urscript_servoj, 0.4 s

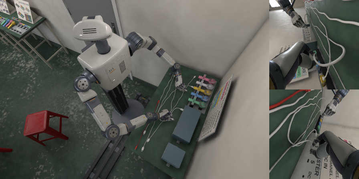R joints 48 16 -101 77 -42 -15 35, 521 111 59, 79 23 -57, -25 97 5, 3, tips 14 34 124, 18 59 125, 6 45 62, -10 43 56, -22 42 51. L joints -21 46 -3 84 -43 32 8, 455 414 60, 84 12 -53, -17 98 -5, 2, tips 14 -34 124, 16 -57 125, 7 -45 62, -10 -43 55, -22 -42 50. Torso joints 859. Base. Camera 647 -280 1214, -41 30 -86, 73 68 -11
servoj([0.8369, 0.2796, -1.7580, 1.3477, -0.7293, -0.2643, 0.6191]) # right
rq_move(247) # right
set_thumb([0.014, 0.034, 0.124]) # right
set_index([0.018, 0.059, 0.125]) # right
set_middle([0.006, 0.045, 0.062]) # right
set_ring([-0.010, 0.043, 0.056]) # right
set_little([-0.022, 0.042, 0.051]) # right
servoj([-0.3624, 0.8042, -0.0588, 1.4606, -0.7504, 0.5606, 0.1329]) # left
rq_move(250) # left
set_thumb([0.014, -0.034, 0.124]) # left
set_index([0.016, -0.057, 0.125]) # left
set_middle([0.007, -0.045, 0.062]) # left
set_ring([-0.010, -0.043, 0.055]) # left
set_little([-0.022, -0.042, 0.050]) # left
set_torso([0.859])
set_base([0.000, 0.000, 0.0000])

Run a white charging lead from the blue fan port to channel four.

servoj([0.8085, 0.2546, -1.7056, 1.2763, -0.7746, -0.2089, 0.6324]) # right
rq_move(255) # right
set_thumb([0.018, 0.045, 0.121]) # right
set_index([0.018, 0.047, 0.122]) # right
set_ring([-0.010, 0.044, 0.056]) # right
set_little([-0.021, 0.041, 0.051]) # right
servoj([-0.2851, 0.7919, -0.0979, 1.3882, -0.7603, 0.5874, 0.1281]) # left
rq_move(255) # left
set_thumb([0.017, -0.046, 0.120]) # left
set_index([0.018, -0.045, 0.121]) # left
set_ring([-0.010, -0.044, 0.055]) # left
set_little([-0.021, -0.042, 0.050]) # left
set_base([0.000, 0.000, 0.0003])
